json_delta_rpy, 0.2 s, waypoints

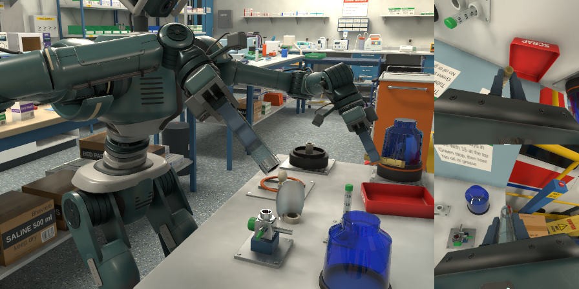R 529 -232 266, 76 -1 -65, 35 -83 43, 29. L 575 226 138, 54 -5 -84, -25 94 -22, 15. Base. Camera 875 -748 433, -60 75 -27, 78 62 0

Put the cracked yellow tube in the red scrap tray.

{"right": {"position": {"x": 0.1, "y": 0.0, "z": 0.0}, "grip": 0.20}, "left": {"position": {"x": 11.9, "y": 42.7, "z": -21.6}, "rotation": {"roll": 10.0, "pitch": 0.5, "yaw": -7.5}, "grip": 0.10}, "base": {"forward": 0.1, "left": -0.1, "turn_left": 0.0}}
